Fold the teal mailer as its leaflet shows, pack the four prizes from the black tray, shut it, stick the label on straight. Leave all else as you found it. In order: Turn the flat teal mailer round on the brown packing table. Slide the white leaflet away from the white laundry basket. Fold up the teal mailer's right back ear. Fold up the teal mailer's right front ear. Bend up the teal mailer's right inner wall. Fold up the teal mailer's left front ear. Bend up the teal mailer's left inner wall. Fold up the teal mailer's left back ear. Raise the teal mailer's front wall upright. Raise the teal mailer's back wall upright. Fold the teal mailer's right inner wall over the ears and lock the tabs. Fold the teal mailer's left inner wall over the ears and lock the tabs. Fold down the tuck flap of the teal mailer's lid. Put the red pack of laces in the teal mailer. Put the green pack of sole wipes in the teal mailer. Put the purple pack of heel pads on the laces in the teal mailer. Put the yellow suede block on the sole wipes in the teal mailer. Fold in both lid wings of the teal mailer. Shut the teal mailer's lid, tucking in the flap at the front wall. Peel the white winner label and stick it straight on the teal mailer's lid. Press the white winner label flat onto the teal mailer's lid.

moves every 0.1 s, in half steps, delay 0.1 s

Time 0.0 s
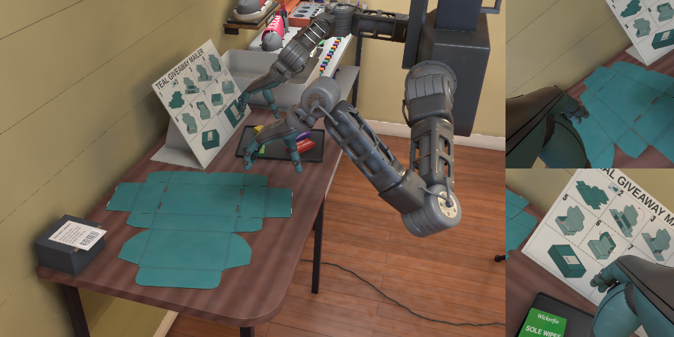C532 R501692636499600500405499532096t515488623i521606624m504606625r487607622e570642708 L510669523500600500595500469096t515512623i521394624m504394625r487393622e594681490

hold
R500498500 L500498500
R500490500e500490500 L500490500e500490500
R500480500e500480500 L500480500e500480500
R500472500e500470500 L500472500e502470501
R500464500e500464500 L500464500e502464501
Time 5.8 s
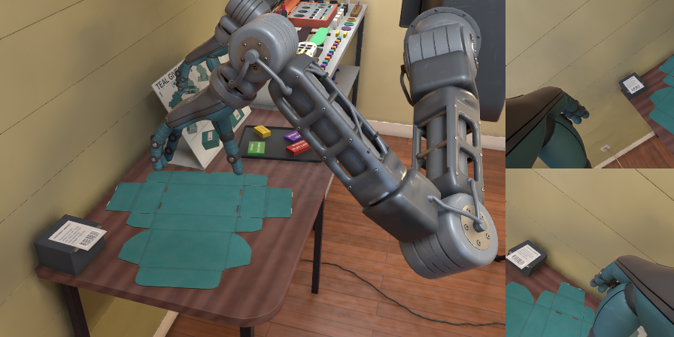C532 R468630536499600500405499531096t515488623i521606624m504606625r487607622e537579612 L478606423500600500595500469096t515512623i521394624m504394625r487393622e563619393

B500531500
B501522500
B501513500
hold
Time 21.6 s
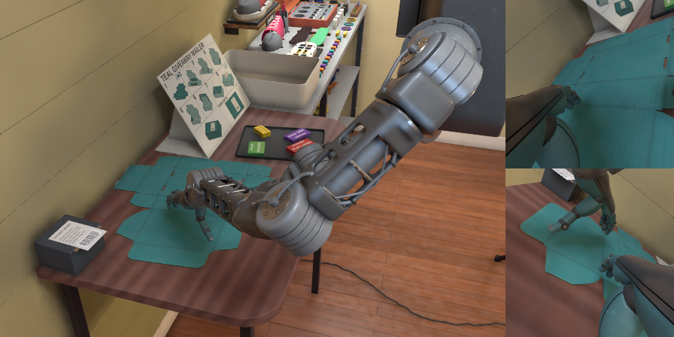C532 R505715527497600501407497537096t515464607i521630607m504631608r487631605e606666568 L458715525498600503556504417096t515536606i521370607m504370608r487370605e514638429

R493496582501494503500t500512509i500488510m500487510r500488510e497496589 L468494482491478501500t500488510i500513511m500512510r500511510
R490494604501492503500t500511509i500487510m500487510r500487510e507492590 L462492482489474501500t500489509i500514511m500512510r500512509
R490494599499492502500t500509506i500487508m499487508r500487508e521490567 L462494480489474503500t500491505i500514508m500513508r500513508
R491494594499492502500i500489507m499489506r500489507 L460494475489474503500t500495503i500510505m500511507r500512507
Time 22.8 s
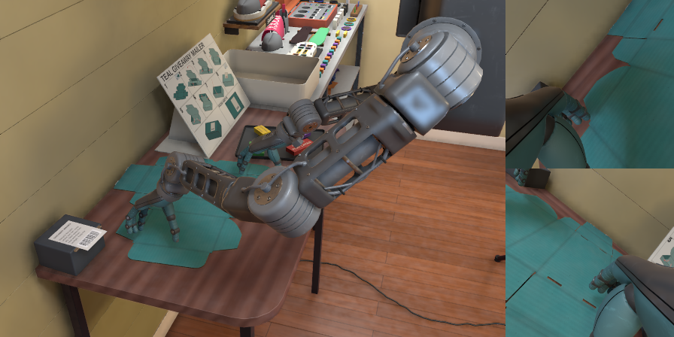C532 R501712580491600502403491523096t515489622i521601626m504605625r487608621e614655609 L435711513497598481588494454096t515511622i521398625m504395625r487392621e511638442

R493526575499494502500e501474538 L470526495491476503500m500498500
R499532542499496502500e499490516 L486530498493486502500
R500528513 L497528497
R499526497 L499526496
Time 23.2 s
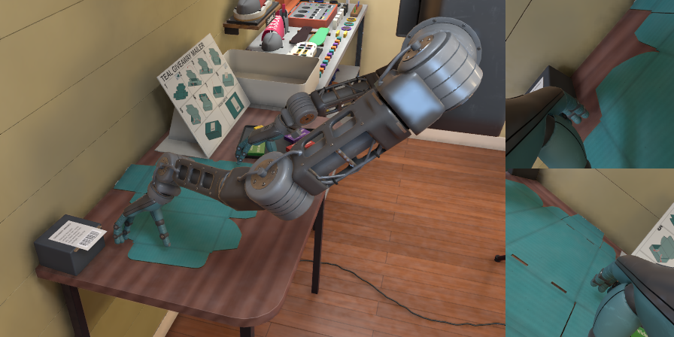C532 R500716599490599502402489517096t515486623i521607624m504607625r487608621e614650618 L428716511500596474596493472096t515513623i521394624m504393625r487392621e510637453

R501524498 L501524498
R500516500 L503516503
hold
hold
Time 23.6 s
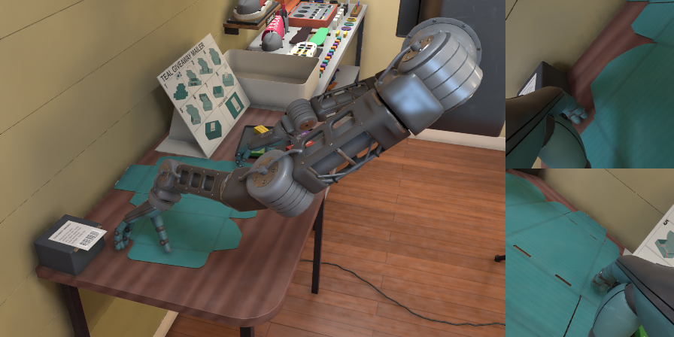C532 R499721598489599502402489517096t515486622i521607624m504607625r487608621e614651616 L427720511499596473596493472096t515514622i520393623m504393625r487392621e510638455

hold
R488502492 L505502504i503499500
R476504484 L509500505
R490502465t501503501 L510498495501508498500
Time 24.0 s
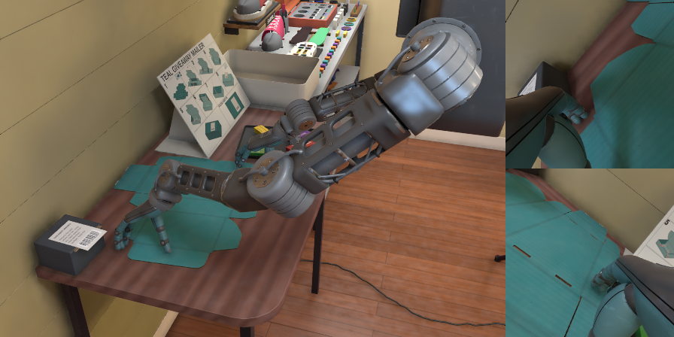C532 R498721598490599502402490517096t514484622i521607624m504607625r487608621e613651616 L428720511498596473596494472096t515514622i520392623m504392625r487392621e511638455

R516502450 L511500478501516498500i501501501
R537504436500498500500t502503501 L510502469499518497500
R546504428 L507500473500518500500i499502501
R552504422t505501500 L505500477500518500500
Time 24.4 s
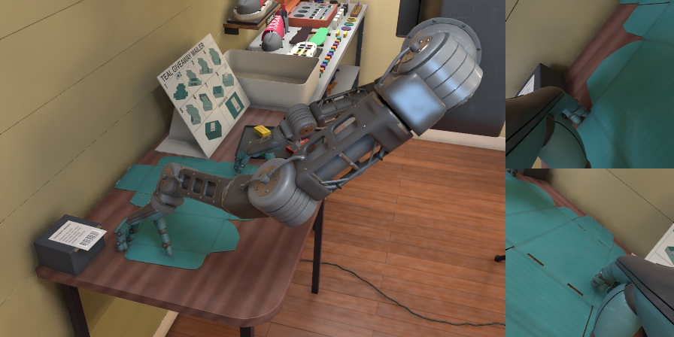C532 R500721589490599502402490516096t512488623i521607624m504607625r487608621e613654612 L429719508497596474593493463096t515513623i522392623m504392625r487392621e511639448

R557504413499498502500t505500500 L505502477500518500500
R556504411t506499500e539512462 L502500482500518500500
R554504410500498500500 L500500485500518500500
R547504410t505499500 L499500489500518500500
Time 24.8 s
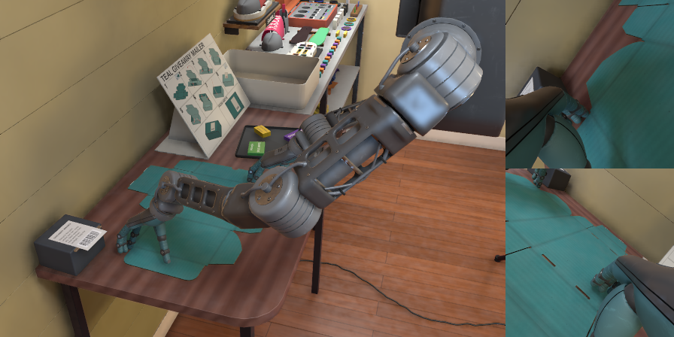C532 R510721571490599502402489515096t514488622i521607624m504607625r487608621e621657604 L430719504493596474587494451096t515513623i521393624m504392625r487392621e512638441

R543504411t504499500 L498500493500518500500
R539504410499498502500 L495500494501520498500i500502500
R535502410 L495502496501520498500
R530502411 L495502496500518500500
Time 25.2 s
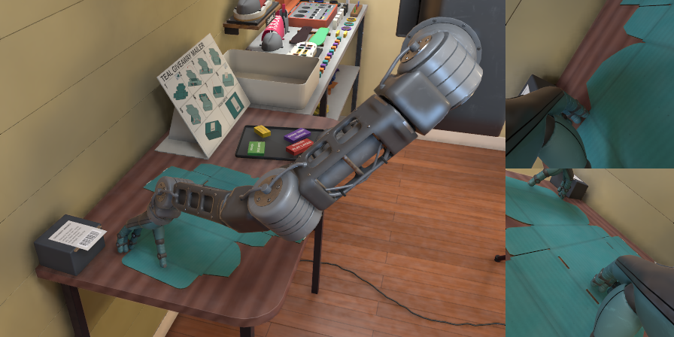C532 R519721553490599502401490513096t515486622i521607624m504607625r487608621e627660594 L429719502489596476579493439096t515513623i521393624m504392625r487392621e511637438

R526502412500500500500e506512447 L497502497500518500500
R521502414500498500500 L496500499500518500500
R515500419 L494500500500518500500i501500501
R512500422497498501500t501501501 L494500500498518499500
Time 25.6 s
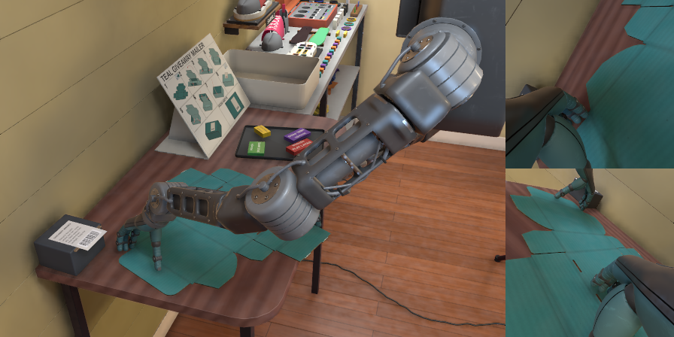C532 R524721534490599502401490512096t517486622i521607624m504607625r487608621e628663582 L428720502486596478570494429096t515514623i520394623m504392625r487392621e510635436

R508500433 L492500499500516500500
R510494461t500501501 L491496501500510500500
R515486486 L493486502
R509468499500500500500t500501500 L495468503
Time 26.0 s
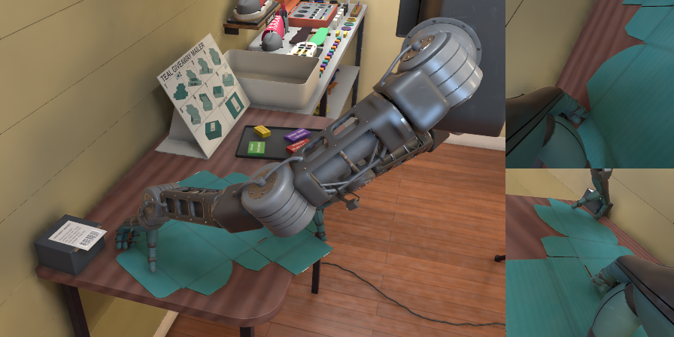C532 R526721520489599501401489511096t517487623i521607624m504607625r487608621e628663573 L426719502484596479562493421096t515514623i521393624m504392625r487392621e508634437

R498456506t498499500 L499454497
R471466533500498500500 L515466480500496500500
R445488562e464504541 L534486465500492500500e514492442
R434496578500496500500 L545498458501490498500
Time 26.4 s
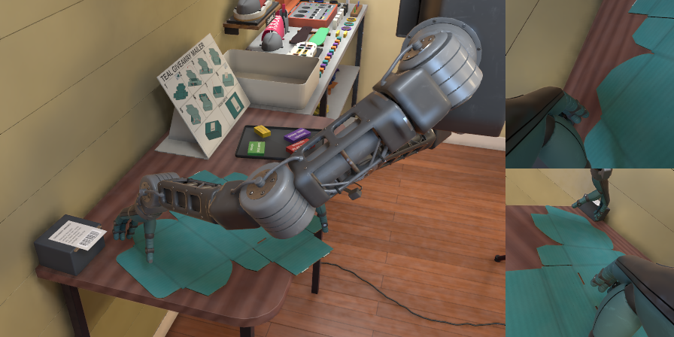C532 R525714523489599501401489510096t516486623i521607624m504607625r487608621e628663575 L427712500484596479562493422096t515514623i521393624m504392625r487392621e508632431

R429498578500496500500 L543496457501490498500
R431498579 L545500456500490500500
R432498577500498500500 L545498458500492500500
R432498577500496500500 L543498457500492500500
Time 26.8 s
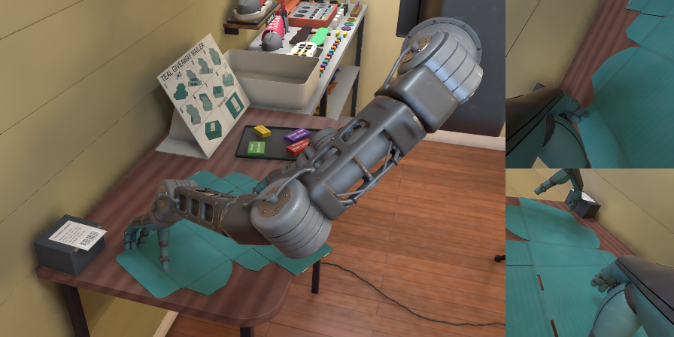C532 R510713540489599501401489508096t515486622i521607624m504607625r487608621e619664585 L436711491485596478568493427096t515514623i521393624m504392625r487392621e513631418

R432496577 L541496456500490500500
R434498578500498500500e448486546 L543498457501490498500
R432498577500496500500 L545498458501490498500
R431496579 L543498457500490500500
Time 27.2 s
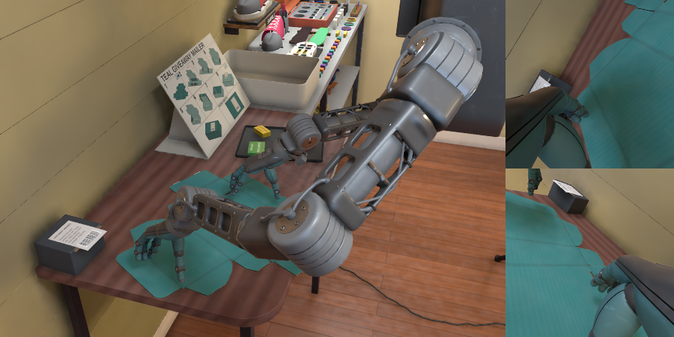C532 R498713555490599500401490506096t515486622i521607624m504607625r487608621e608662595 L445711482487596477572494431096t515514623i521393624m504392625r487392621e520629408

R432498577500498500500 L543498457500490500500
R432498575500496500500 L543500457498490499500
R432498577 L543498457498490499500
R434498578501498503500 L542498459501490498500
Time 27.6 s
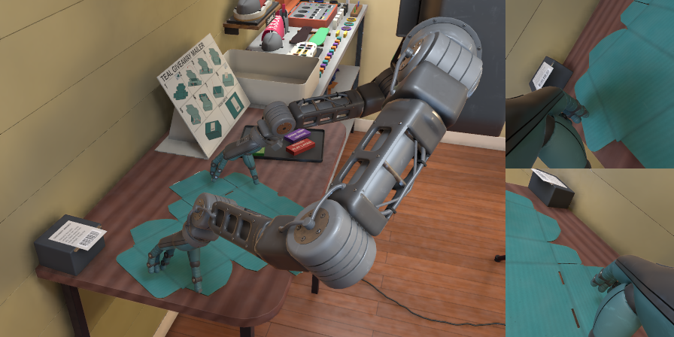C532 R481712574490599500401490503096t515486622i521607624m504607625r487608621e596657603 L455710471489596476578493438096t515514623i521393624m504392625r487392621e526626398

R434502576501496503500 L543504457501492498500e521474467
R438516571500496500500 L537516463500492500500
R445526560 L529526474500490500500
R470522535 L519520487
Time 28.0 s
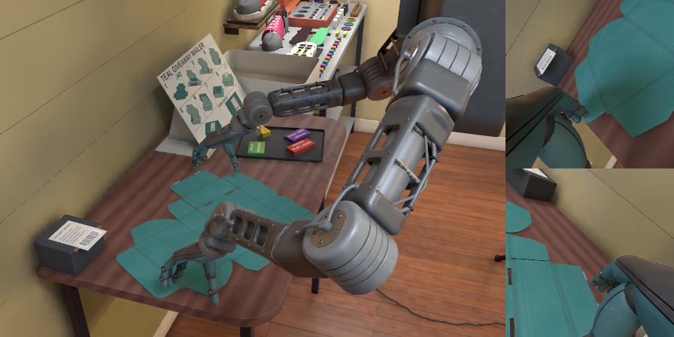C532 R467713591489599500401489501096t515486622i521607624m504607625r487608621e584652608 L464711462490596475582493443096t515514623i521393624m504392625r487392621e531622391

L506508494
L501502498
hold
R495502503 L499502502
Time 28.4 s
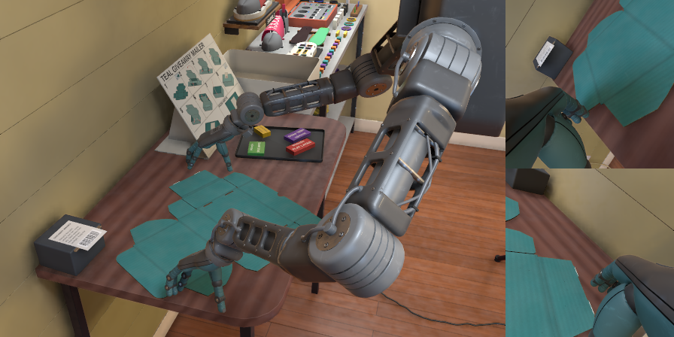C532 R463716595490599500401490501096t515486622i521607624m504607625r487608621e580650608 L466714461491596475583493445096t515514623i521393624m504393625r487392621e532622391

R475512513 L498514506
R457520524 L499526510
R466522521 L499528508
R489522507 L501522503
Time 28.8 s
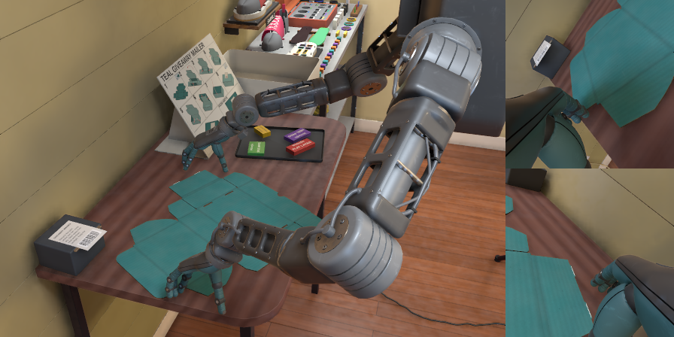C532 R458718598490599500401490501096t515486622i521607624m504607625r487608621e575649606 L466717462491596475583493445096t515514623i521393624m504393625r487392621e532624392

R503516499 L502514501
hold
R502504501
Li500499500
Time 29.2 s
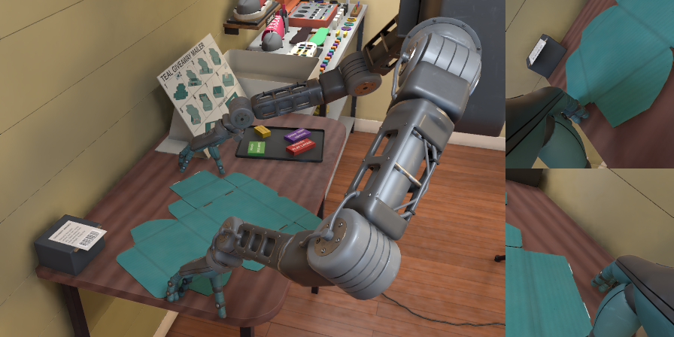C532 R457721599490599500401490501096t515486622i521607624m504607625r487608621e572648605 L466720462491596475583494445096t515514623i521394624m504393625r487392621e532626394

R503504497
R503504484 L501502511
R510502474t501501501 L497502522
R540502481500502500500 L475502532500504500500i501498499
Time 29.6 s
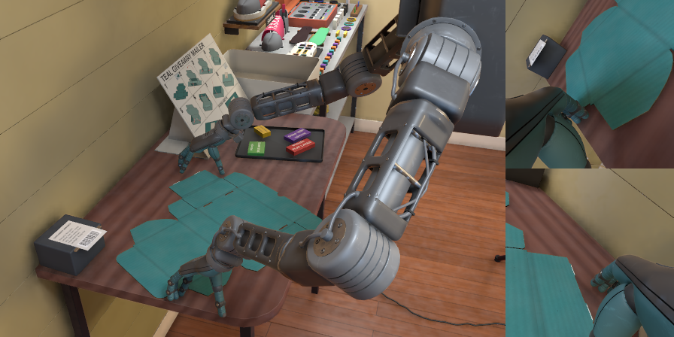C532 R457721597490599500401490500096t513486622i521607624m504607625r487608621e572648604 L466720464491596475583494445096t515514623i520394624m504393625r487392621e532627394

R572504498500506500500t503502501 L455502536498508499500
R588502507499508502500 L447502540499510497500i501496498
R591502506499508502500 L449502543501510498500i502494497
R591504504500508500500t501498499e588512521 L450502545500510500500i502493497
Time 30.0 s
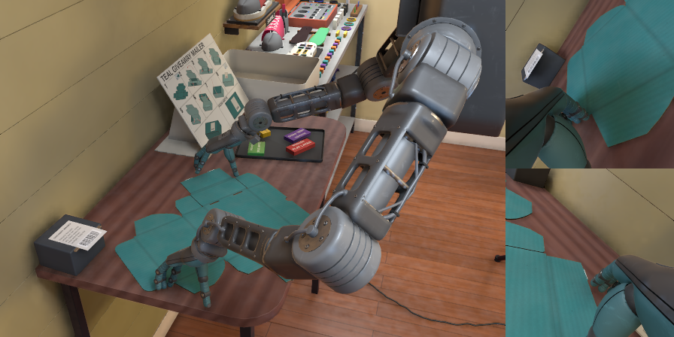C532 R471721596489599500401489505096t515489624i521607624m504607625r487608621e585653607 L456720472490596475580493441096t515514623i520397625m504393625r487392621e528630401

R589504499500508500500t501497499e584508518 L453502550498510499500i502493497
R587504496500508500500 L455502555498510499500i502493496
R587504492500508500500t501497499 L459502558500510500500i502492496
R584504487500508500500t501497499 L463502564500510500500i502491495e465506558
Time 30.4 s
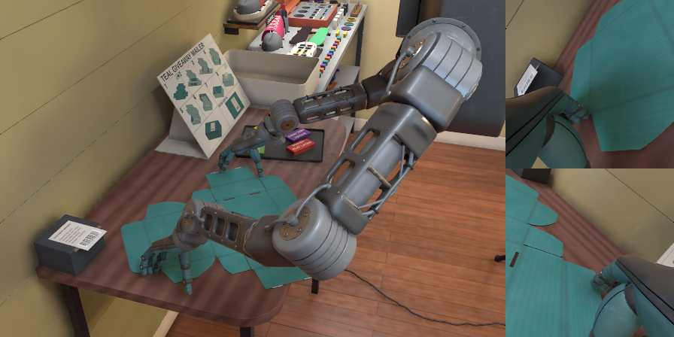C532 R489721595489599501401489510096t516488623i521607624m504607625r487608621e604655610 L446720483488596476576493435096t515514622i521395624m504393625r487392621e521634411

R581504484500508500500 L466502569500510500500i502491495
R577502480500508500500 L469502570500510500500i502491495
R576502478500508500500 L475502574500510500500i502492495
R574502473500508500500 L478502577500510500500i501493496
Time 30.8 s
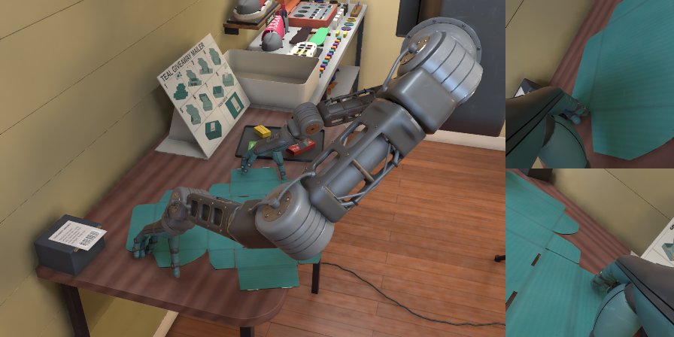C532 R506721591489599501402489516096t515486622i521607624m504607625r487608621e620655608 L439720498486596477571494430096t515514622i522389622m503393625r487392621e514635424

R570502470500508500500 L481502580498510499500i501494496
R567502469500508500500t500499500 L487502582498510499500i500496497m501499500
R562500471500508500500 L490500579500510500500i500500499
R545496485t501500500 L492496546i500501500
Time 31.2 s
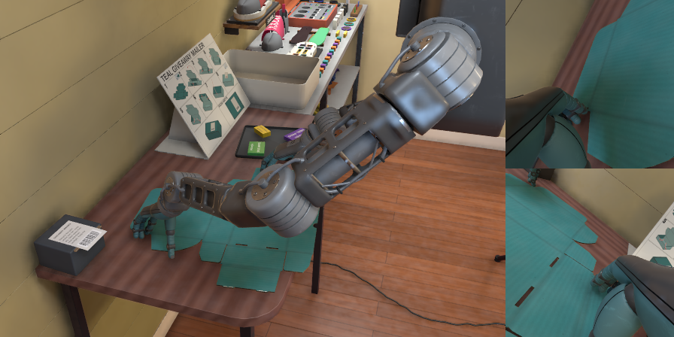C532 R520721584490599502403489521096t515485622i521607624m504607625r487608621e633655603 L435720515484596478565493425096t515514622i522387621m503393625r487392621e510637440

R524486497 L492488512i500502500
R508468502t501501500e509486518 L491468495i500501500
R501454503t499501501e504488522 L495454496i499500500
R501468503 L498466499i500499500
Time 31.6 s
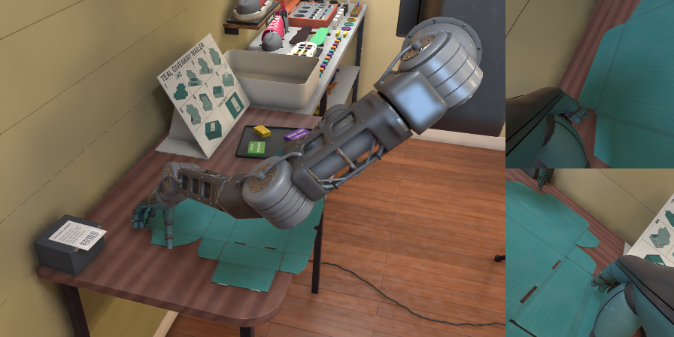C532 R524716583489599502403489523096t516486622i521607624m504607625r487608621e639653602 L434715519484596478564493424096t515514622i521395624m504392625r487392621e509636444

Li500498499
hold
R498500499
R491498501503500499500t500506502i500494502m500494500r500493500 L506500502501502498500t500494502i500505502m500507501r500505501
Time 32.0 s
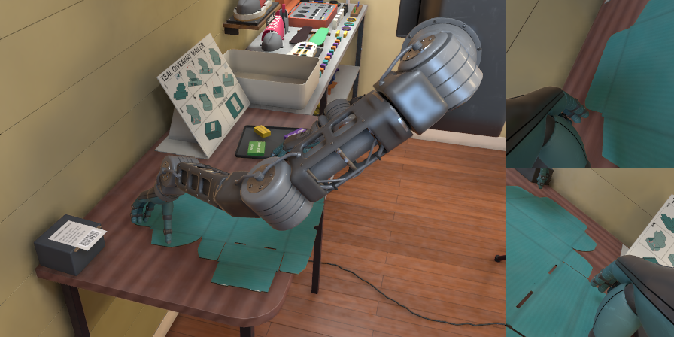C532 R525714584490599502403489523096t515486622i521607624m504607625r487608621e640652604 L434712519484596478564493424096t515514623i521393624m504392625r487392621e508634442

R455492509513496493500t500512502i500488501m500488500r500487500 L538500506503508497500t500488502i500511502m500513500r500511501
R414486519523492488500i500489501m500487500r500487500 L575498509506512494500m500512500r500513501e513502454
R392480523528492486500t500512500i500489499m500488500r500487500 L589496509507514492500t500495500i500505500m500505500r500505500
R390480522530492484500t500510500i500489500m500488500r500487500 L591496512507514492500t500497499i500503499m500503500r500504500
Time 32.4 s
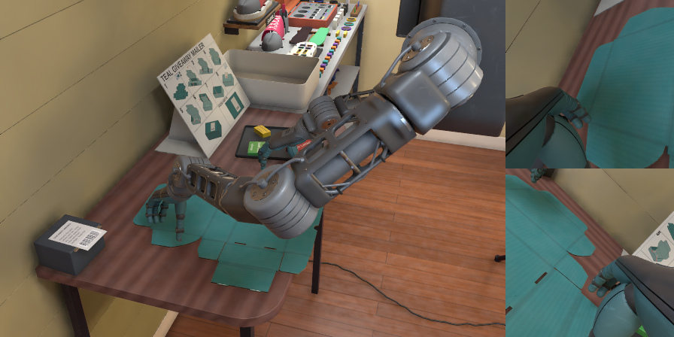C532 R513712587495599513402493518081t515498625i521594625m504594625r488595621e629655604 L445712520486597482559494419083t515502625i521404626m504405625r488404622e509635437

R392482523530492484500t500511500i500488500m500488500r500487500 L594500513507514492500t500492501i500504501m500503500
R394484523528492484500t500511500i500487500m500488500r500488500 L594498513507514492500t500498500i500502500m500502500
R394484523528492484500t500510500i500488500m500488500r500488500 L593496512509514492500
R393484525530492486500t500510500i500493500m500490500r500495500 L593496512509514492500
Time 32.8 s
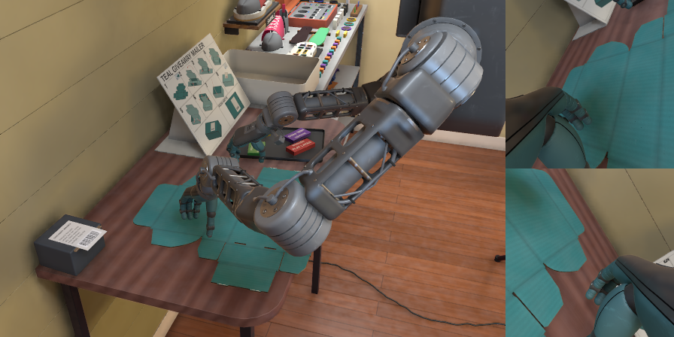C532 R490707593507594534401503512053t515511625i521579625m504579625r488579621e601659602 L465712523490599488550495413076t515498625i521407626m504407625r488406622e514637428

R395488528530492486500t500510500i500495500m500495500r500495500 L593498511507516492500
R396494530528492486500t500502500m500499500 L593498512507516492500e514500477
R396500536528492486500t501515497i500488498m500495499 L590498514507514492500
R402506538528492486500t500505499i500497500m500498500 L588498513507514492500
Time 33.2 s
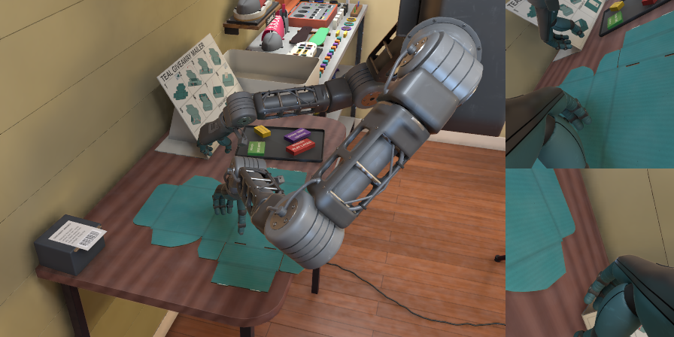C532 R467705601515583554401512508037t515520625i521572625m504572625r488572621e575653596 L486711525494600495539497408078t515500624i521407625m504407625r488406622e518638421

R425508533523492488500t501516496i500492498m500495499 L570498510506512494500
R444506524515494492500t500495501i500505501m500502501 L553498506504508495500
R455508522513496493500 L544500506503506497500
R456508520513496493500 L542500507503506497500
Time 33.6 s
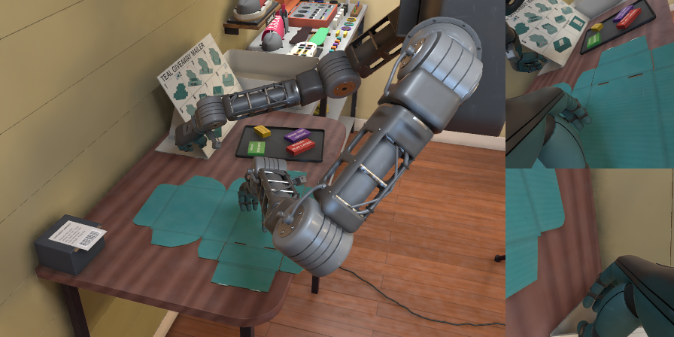C532 R452705608519572567402520506024t516529623i521567625m504569625r488572621e554641588 L500711527498600499532499405078t515500624i521407625m504407625r488406622e521639418

R469506513509496497500 L529500503503506497500
R487502507 L512498502
R501504504
hold
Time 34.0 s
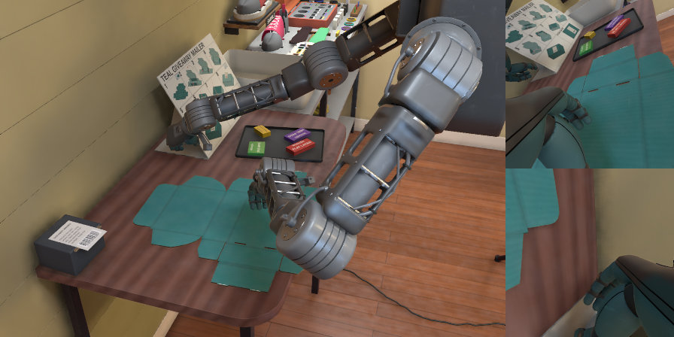C532 R446706611519568571403522505033t515523624i521571625m504571626r488572621e544632581 L505711528500600500529500404078t515500624i521407625m504407625r488406622e522640417

L498500499
hold
hold
R502502501 L499500497
hold
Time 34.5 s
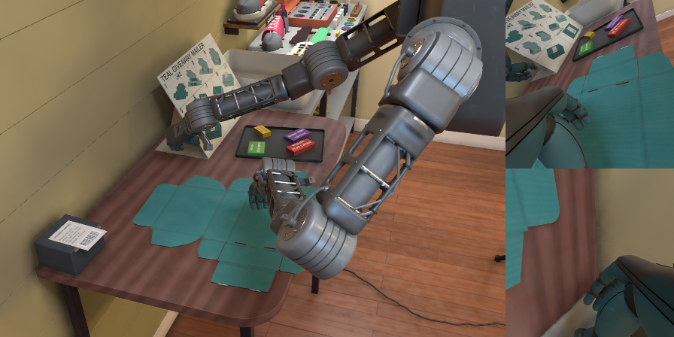C532 R446706611519568571403522505033t515523624i521571625m504571626r488572621e544632581 L505711528500600500529500404078t515500624i521407625m504407625r488406622e522640417

hold
hold
R512498535498504508500t500502500i500499500m500499500r500498500e525520546
R521498567493506515500t500506499i500497499m500498499r500496500e547536576
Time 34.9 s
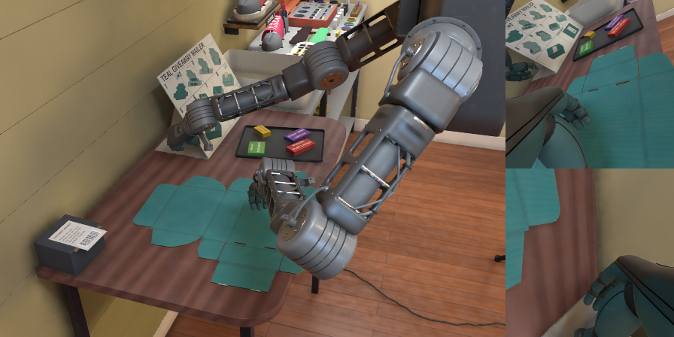C532 R447706611519568571403522505033t515523624i521571625m504571626r488572621e544632581 L505711527500600500529500404078t515500624i521407625m504407625r488406622e522639417

R523502566t500502500i500499500m500499500
R513500538t500505499i500497499m500498499
R505498523499500502500t500500501i500499500m500498500
R509500526t500502500m500499500r500497500
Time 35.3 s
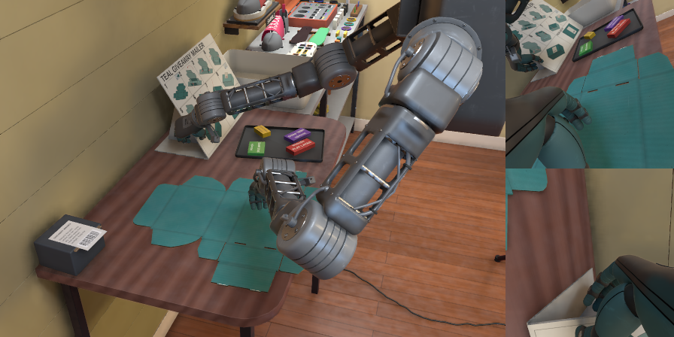C532 R450706623516571568401516507027t515527624i521569625m504570625r488568621e552637593 L505711527500600500529500404078t515500624i521407625m504407625r488406622e522639417

Rt500501501i500498501m500496501r500496500
R501500504t500504500m500496500r500495500
R498500499498500499500i500496500m500495500r500495500
R500500500t499504500i500495500m500495500r500495500
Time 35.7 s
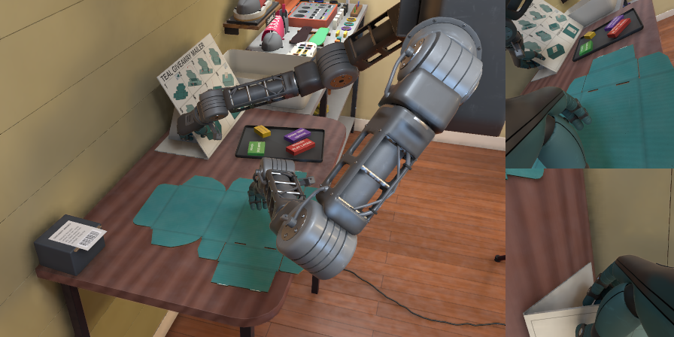C532 R451706626516571568401515507022t516529624i521566626m504566626r488564621e553638595 L505711527500600500529500404078t515500624i521407625m504407625r488406622e522639417

Rt499503500i500495500m500495500r500495500
Rt500504500i500495500m500495500r500495500
Rt500504500i500494500m500495500r500495500
Rt500504500i500495500m500495500r500495500
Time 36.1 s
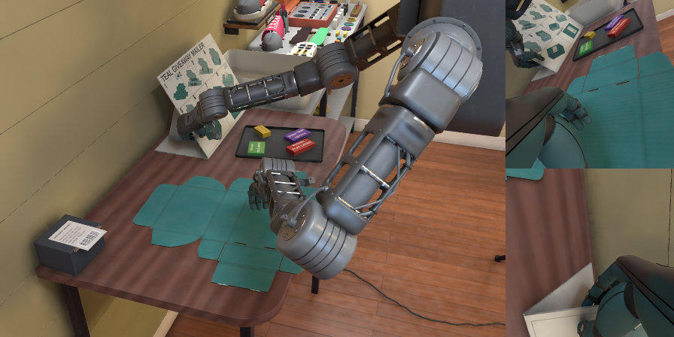C532 R451706626516572568401516507012t515534624i521561626m504560625r488558621e553638595 L505711527500600500529500404078t515500624i521407625m504407625r488406622e522639417

Rt500499500i500494500m500495500r500499500
Rt500499500i500494500m500494500
R500500500502500501500t500503499i500498499m500500499r500498499
Rt501508498i500498498m500500499r500498499
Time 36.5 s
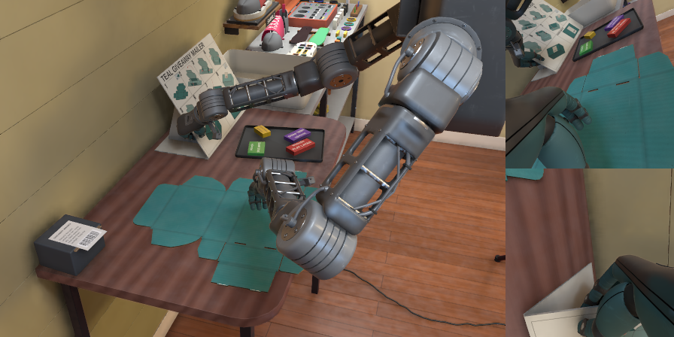C532 R451706626516572568401516507005t515534625i521554626m504553626r487556622e553638595 L505711527500600500529500404078t515500624i521407625m504407625r488406622e522639417

R500500494t501512497i500497498m500499499
R498500485t501513496i500496498m500498499
R496500474t501511497m500497499r501497499
R495500463i500495498m500496498
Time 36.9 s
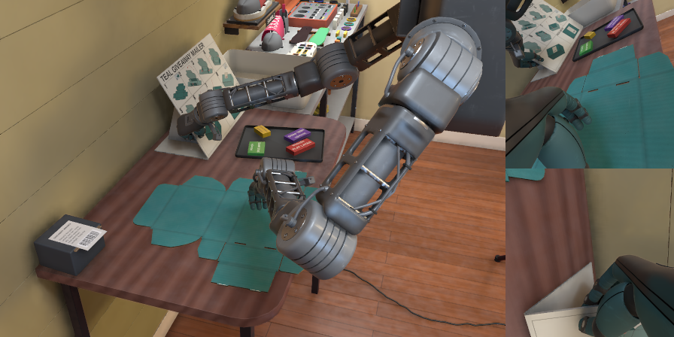C532 R451706625516571568401516507001t515537624i521552624m504554625r487557622e553638594 L505711528500600500529500404078t515500624i521407625m504407625r488406622e522639417

R494500458
R495500456t502510497
R494500460
R495500469
